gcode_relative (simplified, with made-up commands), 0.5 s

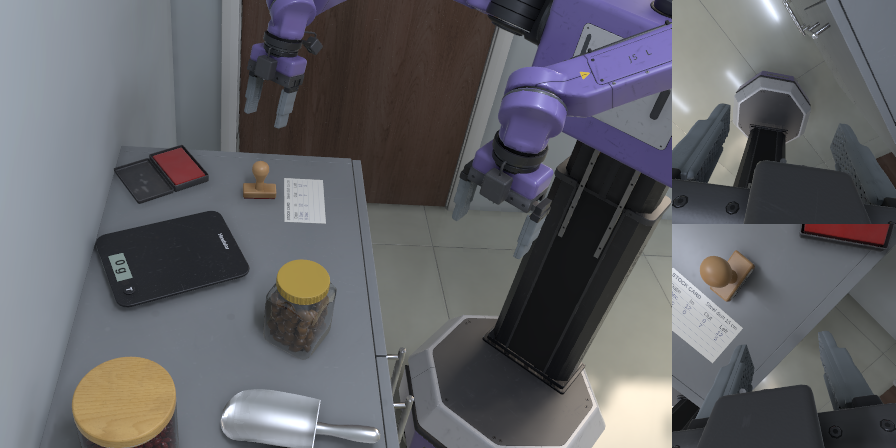R 419 -525 114, 26 4 -97, 13 -99 0, 61. L 489 -3 223, 0 0 -100, 0 -100 0, 94. Camera 1250 277 884, -60 -44 -67, -66 74 11

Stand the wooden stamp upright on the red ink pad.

T1 G91 G1 X40.6 Y43.3 Z1.9 A0.0 B0.0 C-2.3 S61.3
